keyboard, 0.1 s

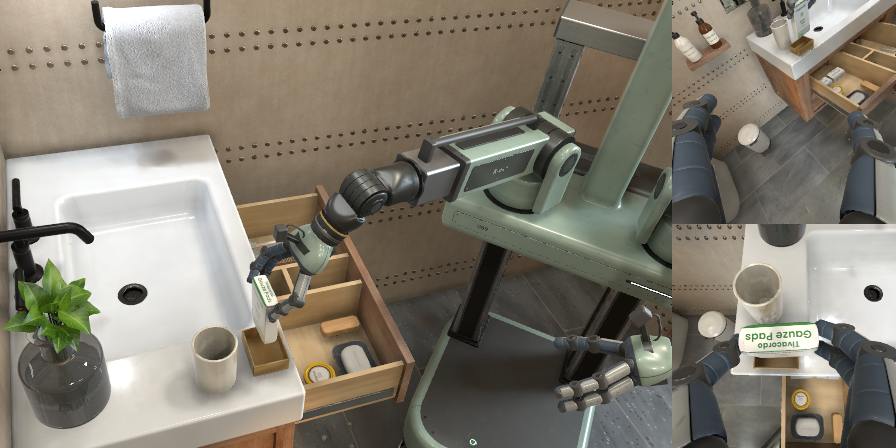R -34 871 765, -59 77 -25, -39 -1 92, 67, tips 0 -46 145, 12 37 147, -12 37 147. L 418 797 590, -87 48 12, 30 31 90, 126, tips 0 75 145, 12 -74 147, -12 -74 147. Camera 1879, 7 67 74, 100 -10 0

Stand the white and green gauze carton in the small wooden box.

R> f2 s2 x14
